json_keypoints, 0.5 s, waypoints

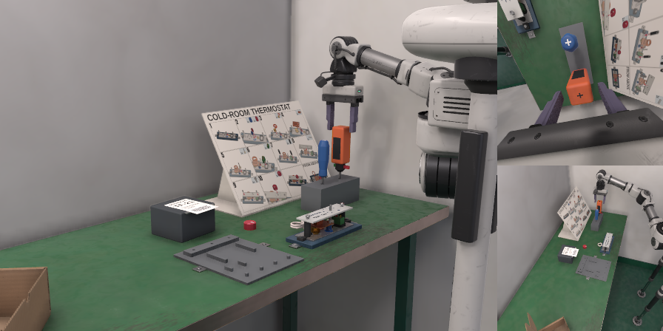R 759 -330 1024, -1 2 -100, 100 6 -1, 66. Base. Camera -295 1022 1284, 71 -67 -21, -68 -73 -1
{"arm": {"points": [760.1, -332.0, 1144.4, 716.6, -332.5, 1024.6, 802.1, -327.1, 1024.2]}, "base": [0.0, 0.0, 0.000]}

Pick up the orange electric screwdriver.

{"arm": {"points": [760.3, -331.9, 1112.8, 716.8, -332.4, 993.1, 802.3, -326.9, 992.6]}, "base": [0.0, 0.1, 0.000]}
